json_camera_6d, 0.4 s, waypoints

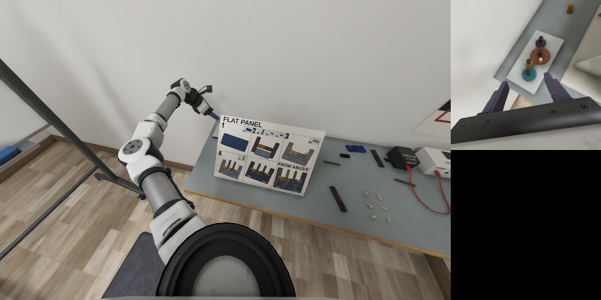R -61 -192 840, 56 29 78, 44 69 -58, 70. Base. Camera 684, 0 -65 -76
{"arm": {"position": [-0.061, -0.192, 0.840], "rotation": [0.700, -0.667, -0.255, 0.443, 0.686, -0.577], "gripper": 0.070}, "base": [0.000, 0.000, 0.000]}

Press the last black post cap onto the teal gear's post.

{"arm": {"position": [-0.074, -0.201, 0.819], "rotation": [0.701, -0.665, -0.256, 0.441, 0.687, -0.577], "gripper": 0.110}, "base": [0.000, 0.000, 0.000]}
